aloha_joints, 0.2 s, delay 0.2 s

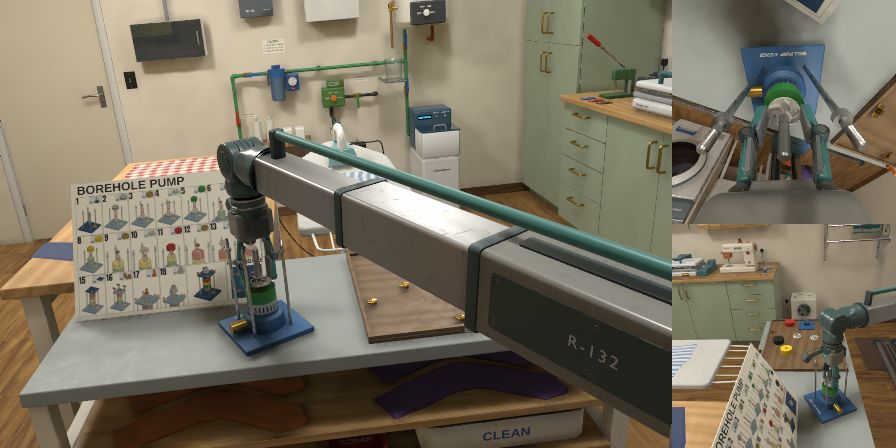R joints -31 93 212 212 0 -93 4, 809 454 120, 0 0 -100, 46 -89 0, 42. Torso joints 663. Camera -205 356 581, 94 -5 -35, -9 -99 -8
[-0.539, 1.632, 0.212, 0.212, 0.001, -1.629, 0.064, 0.44, 0.663]

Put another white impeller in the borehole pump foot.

[-0.539, 1.632, 0.212, 0.212, 0.001, -1.629, 0.064, 0.60, 0.663]
